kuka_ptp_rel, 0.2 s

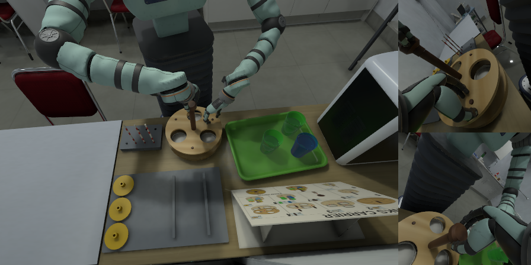R joints 73 39 -82 88 139 -78 -61, 387 -46 224, 1 -1 -100, -70 72 -1, 35, tips 12 15 105, 20 63 105, 5 62 105. L joints 33 33 -59 93 76 -55 -16, 374 45 76, 0 0 -100, -18 98 0, 32, tips 13 -17 104, 18 -61 105, 4 -61 105. Torso joints 343. Base. Camera 829 -149 756, -51 14 -85, 34 94 -4

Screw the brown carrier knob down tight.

R: PTP_REL {A1 -0.01, A2 6.69, A3 -3.44, A4 10.49, A5 -14.93, A6 21.74, A7 19.15}
R: GRIP(20.5)
R: SET_thumb({thumb_x -0.7, thumb_y -5.3, thumb_z 1.0})
R: SET_index({index_x 0.8, index_y 2.6, index_z 0.2})
R: SET_middle({middle_x 0.1, middle_y 1.2, middle_z 0.2})
L: PTP_REL {A1 0.10, A2 -0.02, A3 -0.10, A4 -0.26, A5 0.62, A6 -0.04, A7 -0.70}
L: GRIP(28.7)
SET_torso({t1 0.8})
